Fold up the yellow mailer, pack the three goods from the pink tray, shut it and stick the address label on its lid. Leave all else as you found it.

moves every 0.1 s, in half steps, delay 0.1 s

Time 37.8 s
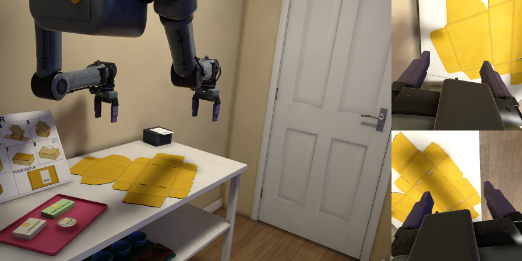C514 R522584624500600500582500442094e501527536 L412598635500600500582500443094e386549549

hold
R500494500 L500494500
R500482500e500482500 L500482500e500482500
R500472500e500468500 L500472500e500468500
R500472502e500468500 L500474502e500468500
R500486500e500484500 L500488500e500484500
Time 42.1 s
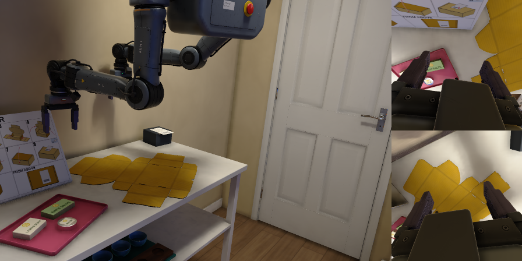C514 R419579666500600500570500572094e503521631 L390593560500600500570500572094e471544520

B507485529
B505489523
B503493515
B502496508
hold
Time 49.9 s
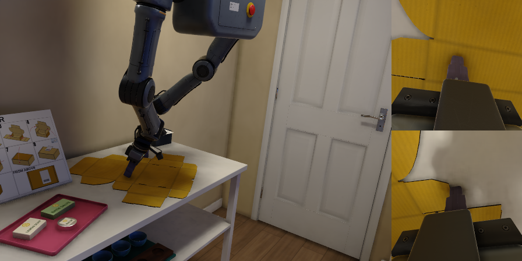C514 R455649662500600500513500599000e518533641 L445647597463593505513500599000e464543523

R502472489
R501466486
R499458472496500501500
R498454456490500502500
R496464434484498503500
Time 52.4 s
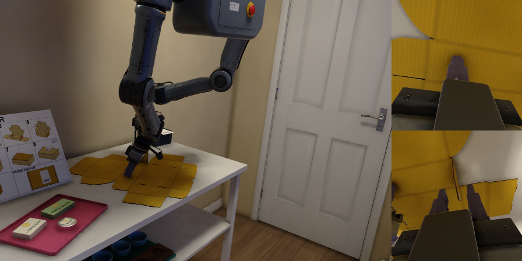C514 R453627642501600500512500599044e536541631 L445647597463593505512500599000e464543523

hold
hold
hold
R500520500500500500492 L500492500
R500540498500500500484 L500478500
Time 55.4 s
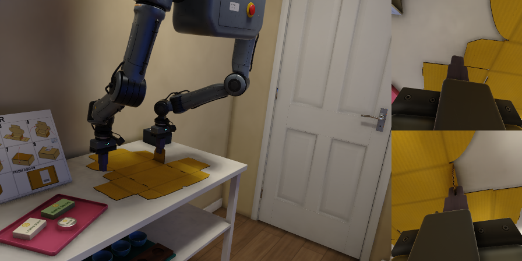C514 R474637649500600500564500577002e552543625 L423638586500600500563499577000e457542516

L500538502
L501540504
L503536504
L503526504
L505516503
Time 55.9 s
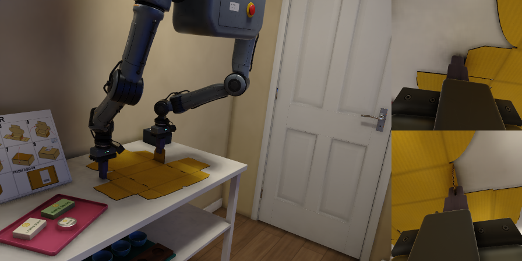C514 R474637649500600500564500577002e552543625 L423648586500600500563499577000e455541521

L508506509
L510500512
L510492510
L505482505e498500490
L505472505
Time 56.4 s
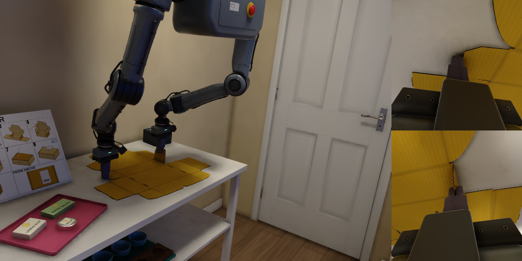C514 R475637650501600501564499577002e552543625 L425648588500600500563500577000e455542522

L506464509
L516456519504500497500
L526452532507500495500
L542462549510502490500
L555480563514502487500
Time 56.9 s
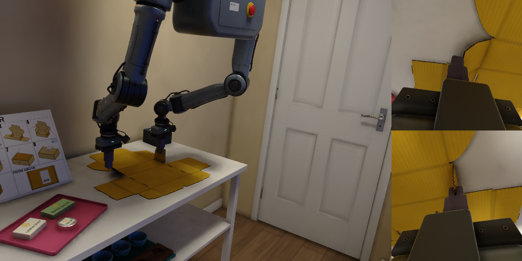C514 R475637650502600502564498577002e553543625 L429635594503600504563495577000e460542520

R497502494496498503500 L565504573518500486500
L555522563514498489500
L540536547511500492500
L529548533509500492500
L516546519
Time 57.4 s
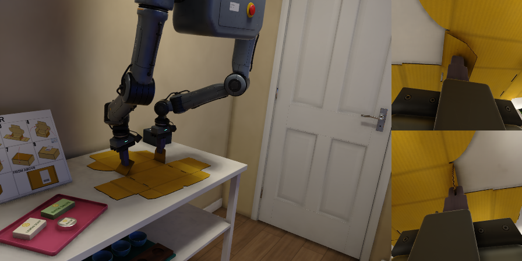C514 R475637650501600501564499577002e552544625 L442642610513598516562480576000e462543531

R497502496 L510538510
L503522504
hold
hold
L499472494495500505500
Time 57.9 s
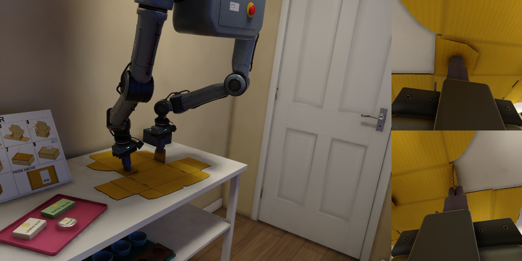C514 R475637650501600501564499577002e552543625 L443647611514598516562479576000e461542534

L502438487491500508500
L520434466489500508500
L540448444489500508500
L561472436491500508500
L572492438493500505500
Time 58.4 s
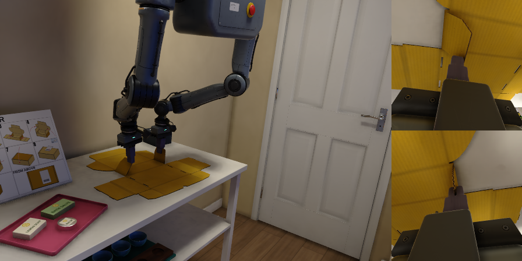C514 R474637650501600501563499577002e552544625 L449633603507599508563489577000e468544522

L581506442494500503500e507494440
R499502496501500504500 L584514448494500503500
R505498493511500514500 L586518447495500505500
R510494488524500528500 L588516449496500503500
R515494485527500536500 L586518449496500503500
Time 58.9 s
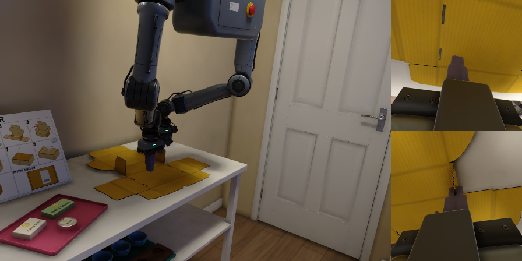C514 R475636649494600507564499577002e556544625 L472636588502600503563496577000e470542506

R515496485527500536500e577484532 L579522457496502503500
R515498485527500534500 L558538465496500503500
R517500483527500534500 L536550477
R517502483527500534500 L519544490498500500500
R517504483527498534500 L506530497
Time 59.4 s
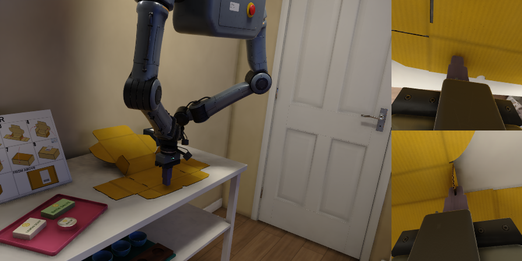C514 R479634645462587532564499577002e575540631 L489646578500600500563500577000e471541503

R517506484527498534500 L500516500
R517508484524500530500
R507506495505500507500
R496504503487500484510
R495504505482500479508
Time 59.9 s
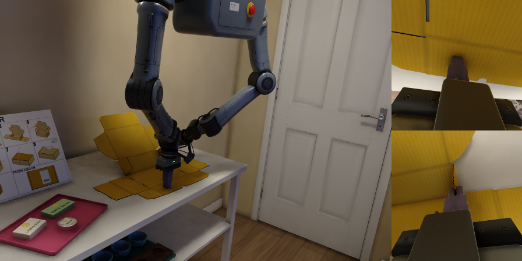C514 R481633643448573544564499577002e579539627 L489648578500600500563500577000e471542506

R495506505484500483518
R495506505487500484500
R490498510487500484520
R491498508487500484500
R493500507487500486500
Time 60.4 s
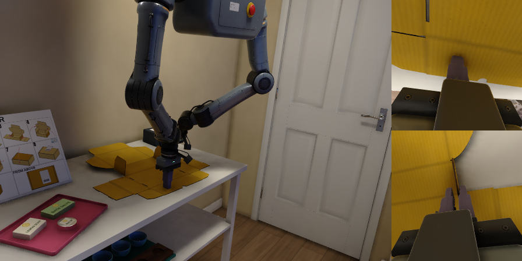C514 R480634645461586533564499577026e577540630 L489648578500600500563500577000e471542506

R496500503492500491500
R498498502497500496500
hold
R504494497498500498500
R525470481490500488500
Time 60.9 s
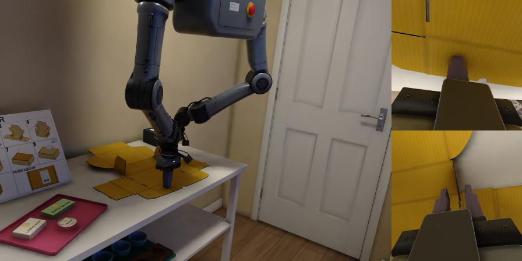C514 R479634645464589530564500577030e576540631 L489648578500600500563500577000e471542506

R551448466481500477490
R574458472479500473500
R589482487476500472479
R598502502476500472500
R605514507479500473474
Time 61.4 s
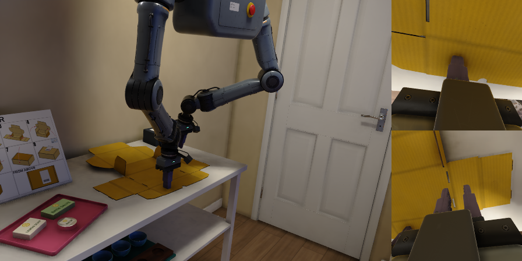C514 R500626640487599511564500577011e589536624 L489648578500600500563500577000e471542506

R607526496481500477500
R603536483486500482500
R592544470492500491500
R580550462497500496500e540476509
R561558466
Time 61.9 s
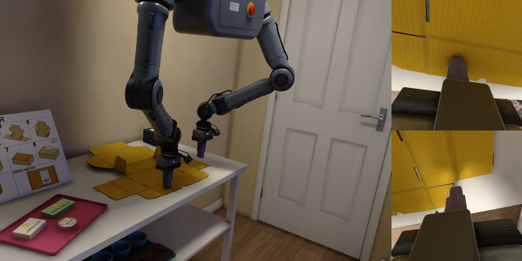C514 R524635635500600500564500577000e596532615 L489648578500600500563500577000e471542506

R541562478
R518554486
R503538495
R498520500
hold
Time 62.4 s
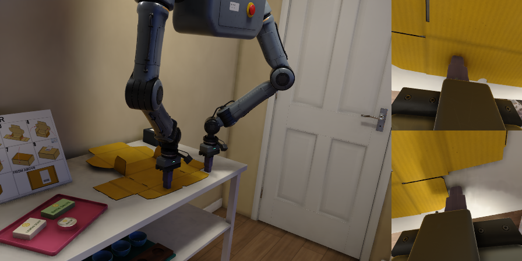C514 R532649631500600500564500577000e596532617 L489648578500600500563500577000e471542506

hold
R493500493
R483500487
R486492490
R495482495
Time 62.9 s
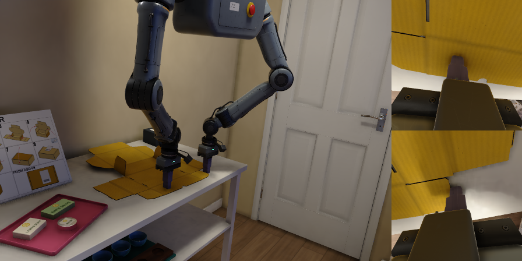C514 R530648630501600500563499577000e595533617 L489648578500600500563500577000e471542506

R495472493
R490466490498500502500
R482456479497500505500
R471452467493500507500
R457462447488498510500
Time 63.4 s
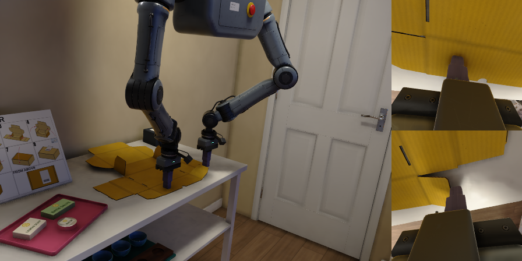C514 R528639627500600499564501577000e599531616 L489648578500600500563500577000e471542506

R444480431484498513500
R436506422484500513500
R447522437486502511500 L497504494
R460536451488500510500 L487488484
R470546461491500508500 L472470469
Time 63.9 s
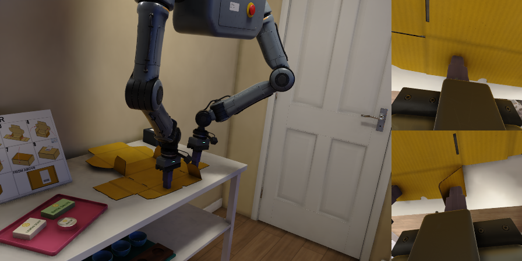C514 R514638611490599487563517576000e594533607 L489648578500600500563500577000e471542506

R481546475 L453476448
R492538487 L439492426e473476432
R497522496 L431500415e471470430
R500508500 L434502419e476470437
L445514433e482478459
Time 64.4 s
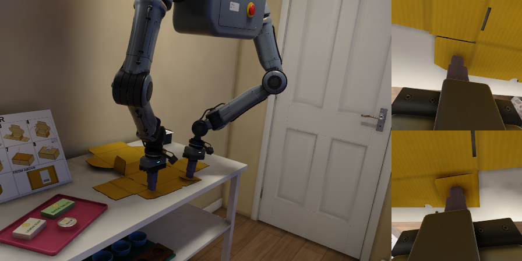C514 R511647606487598484562520576000e587536607 L473644560500600500563500577000e465536489

L458526451e486488480
L479524475
L495516495
L508506509
L511500514
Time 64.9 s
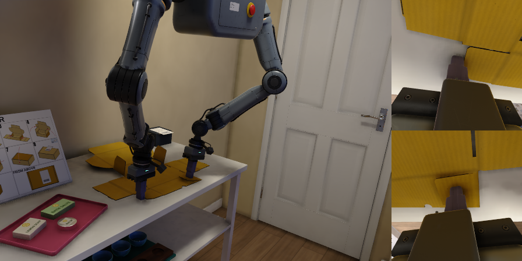C514 R511647606487598484562520576000e587536607 L467649552500600500563500577000e463534485

L508492511
L508482511
L508472513
L514462518504500497500
L521454527506500497500
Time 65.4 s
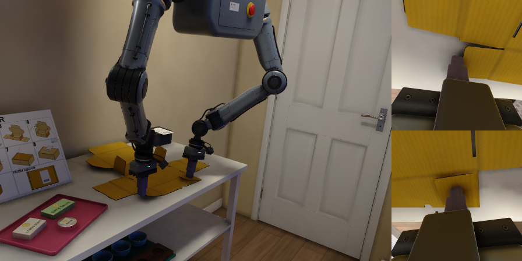C514 R511647606487598484562520576000e587536607 L468643553500600499563501578000e463533483

L532452539509500494500
L546462559514500489500
L559480574518500486500
L566504579520500486500e520522533
R500502500 L551520564516500489500
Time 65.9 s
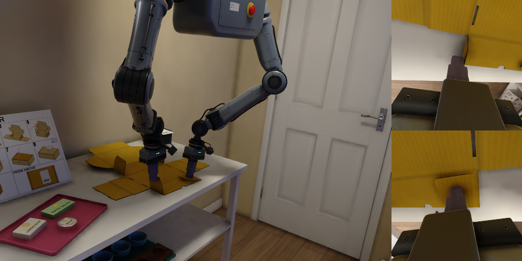C514 R511647606487598484562520576000e587536607 L478635566507599508563489577000e467533483

R503470504506500497500 L538536550513500492500
R507436507516500497513 L531546537509500492500
R512430508525502503500 L518546521
R512440510531502512530 L510538510
R516450509536502520500 L505522503
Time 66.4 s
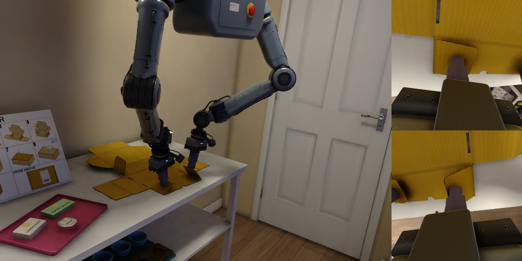C514 R512633608484599501562509578010e598531613 L486647576513598516562479576000e472539495

R522456508539504525527
R528468509543504533500
R530482509542502539506e521484490
R532492506543502545500e512490479
R530494507541502547500
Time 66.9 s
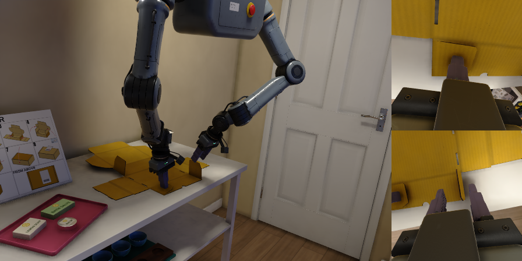C514 R519626610455581537564500577043e604527614 L486647576513598516562479576000e472539495

R524494499529500535500
R512496498513498516500
hold
R500500502
R500500502500502500495
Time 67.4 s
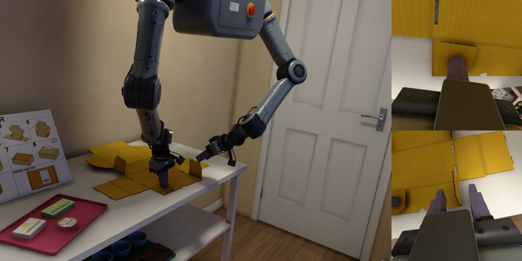C514 R522625610442567547563500578043e604527610 L486647576513598516562479576000e472539495

R497514505
R489538508500500500490
R484550513
R484552511500500498494
R486554511
